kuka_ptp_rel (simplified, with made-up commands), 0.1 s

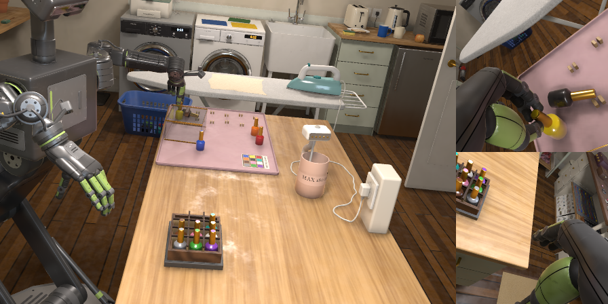R joints 138 86 -117 131 83 -73 39, 385 -311 1058, 1 0 -100, 99 15 1, 96, tips 15 -12 123, 21 106 124, 4 106 125, -13 107 122, -28 104 102. L joints 96 128 -100 102 44 -84 91, 83 740 919, -2 6 -100, 39 -92 -6, 6, tips 14 -37 124, 24 -60 126, 6 -55 124, -10 -40 64, -21 -39 57. Torso joints 399. Base. Camera 969 -1081 1626, -30 86 -41, 92 38 11

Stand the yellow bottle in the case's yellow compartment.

L: PTP_REL {A1 -0.32, A2 0.07, A3 1.22, A4 0.07, A5 0.44, A6 -0.62, A7 -0.66}
L: GRIP(0.0)
L: SET_middle({middle_x 0.0, middle_y 0.9, middle_z -0.6})
L: SET_ring({ring_x 0.0, ring_y 0.2, ring_z -1.0})
